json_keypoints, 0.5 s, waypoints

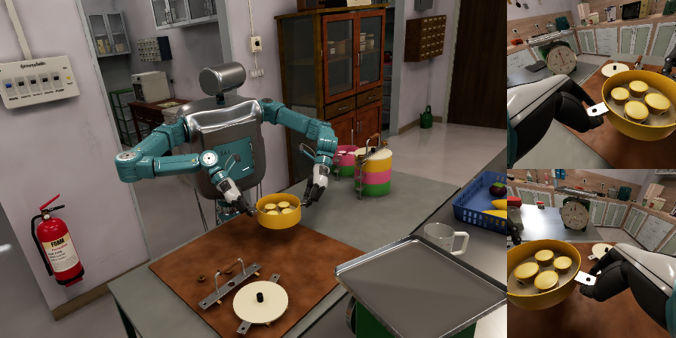R 563 -164 150, 20 46 -87, 91 -41 0, 9, tips 15 29 124, 15 62 125, 7 45 63. L 644 21 150, -20 -46 -87, -92 40 0, 9, tips 16 -29 124, 17 -62 125, 7 -45 63. Base. Camera 1453 -600 714, -82 43 -38, 51 85 -11
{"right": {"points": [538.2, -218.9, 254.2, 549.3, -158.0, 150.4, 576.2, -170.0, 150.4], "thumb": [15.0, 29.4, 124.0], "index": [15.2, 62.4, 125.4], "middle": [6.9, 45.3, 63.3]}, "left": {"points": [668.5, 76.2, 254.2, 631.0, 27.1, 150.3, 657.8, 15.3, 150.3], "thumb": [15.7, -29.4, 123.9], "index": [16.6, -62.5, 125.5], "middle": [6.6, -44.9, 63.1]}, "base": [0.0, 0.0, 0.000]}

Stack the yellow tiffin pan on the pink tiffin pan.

{"right": {"points": [567.8, -131.9, 374.6, 576.5, -71.8, 270.7, 595.6, -77.9, 270.6], "thumb": [17.2, 49.6, 117.2], "index": [18.3, 42.2, 118.1], "middle": [6.9, 45.3, 63.2]}, "left": {"points": [665.6, 174.4, 375.2, 638.0, 120.7, 271.0, 657.1, 114.5, 271.1], "thumb": [17.5, -49.6, 117.2], "index": [19.1, -42.3, 118.1], "middle": [6.6, -44.9, 63.0]}, "base": [-0.2, 0.1, 0.000]}
